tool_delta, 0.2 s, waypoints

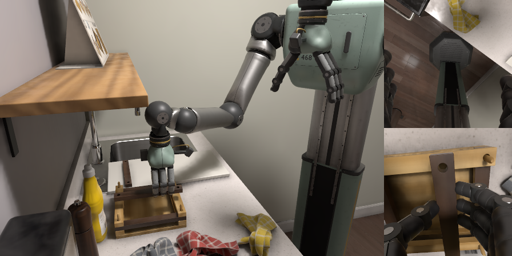R -96 453 734, -1 100 0, 22 0 -98, 18, tips 0 -19 145, 23 16 146, 0 16 147, -23 17 146. L 266 138 656, 0 100 0, -70 0 71, 126, tips 0 76 145, 23 -74 147, 0 -74 147, -23 -74 147. Base. Camera 1465, 0 33 94, 100 1 0

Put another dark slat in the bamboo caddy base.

R501520503500501500485t500527486i500485494m500484493r500484494 L500501500 B500499501
